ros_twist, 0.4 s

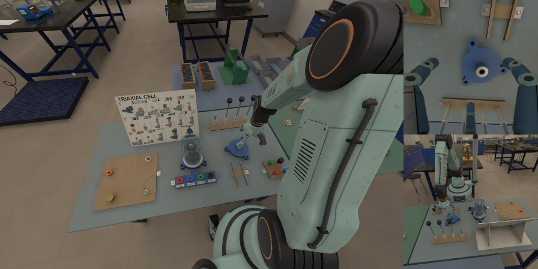R 388 -111 99, 0 0 -100, 44 90 0, 130, tips 0 -73 147, 63 37 147, -63 37 147. Base. Camera 41 198 718, 56 -9 -82, -16 -99 0

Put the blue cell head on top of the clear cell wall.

twist: {linear: {x: 0.004, y: 0.061, z: -0.058}, angular: {x: 0.01, y: 0.00, z: 0.03}}
gripper: {position: 0.130}
thumb: {thumb_x: 0.000, thumb_y: 0.000, thumb_z: 0.000}
index: {index_x: 0.000, index_y: 0.000, index_z: 0.000}
middle: {middle_x: 0.000, middle_y: 0.000, middle_z: 0.000}
cmd_vel: {linear: {x: 0.000, y: 0.000}, angular: {z: 0.000}}
